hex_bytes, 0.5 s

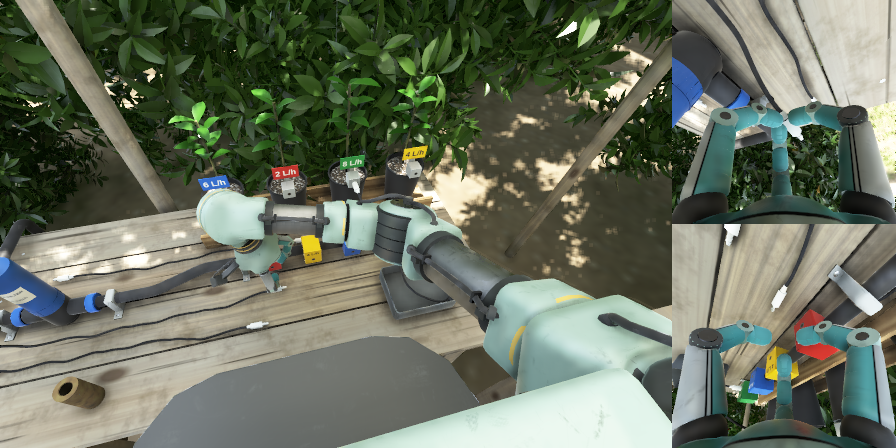R -137 600 354, 14 98 17, -26 -13 96, 31, tips 0 -24 133, 20 12 133, -20 12 133. L -683 604 180, -22 96 16, 16 19 -97, 5, tips 0 14 132, 8 -5 132, -3 -8 132. Base. Camera 683, 0 78 63, 100 0 0

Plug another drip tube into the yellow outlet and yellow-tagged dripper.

800800800800800800C7D8008008008008008008008008007F17FB805800800800E19800800800800800800800800800800800800
